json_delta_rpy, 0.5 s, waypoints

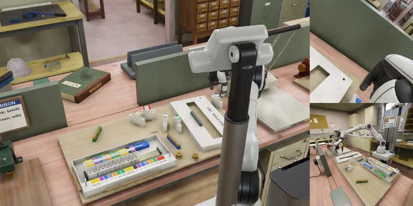R 701 -363 125, -1 2 -100, 100 -2 -1, 43, tips 21 22 176, 22 111 178, 8 62 105, -14 57 94, -30 55 85. Base. Camera -524 566 1009, 77 -36 -53, -44 -90 -3

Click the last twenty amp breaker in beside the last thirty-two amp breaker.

{"arm": {"position": {"x": 4.1, "y": -9.1, "z": -2.6}, "rotation": {"roll": -0.6, "pitch": -0.5, "yaw": -0.2}, "thumb": {"thumb_x": -0.7, "thumb_y": 0.1, "thumb_z": 0.0}, "index": {"index_x": -0.9, "index_y": 0.4, "index_z": 0.0}, "middle": {"middle_x": 0.0, "middle_y": -0.1, "middle_z": -0.3}, "ring": {"ring_x": -0.1, "ring_y": 0.1, "ring_z": 0.0}, "little": {"little_x": 0.4, "little_y": -0.1, "little_z": 0.0}}, "base": {"forward": 0.1, "left": 0.2, "turn_left": 0.0}}
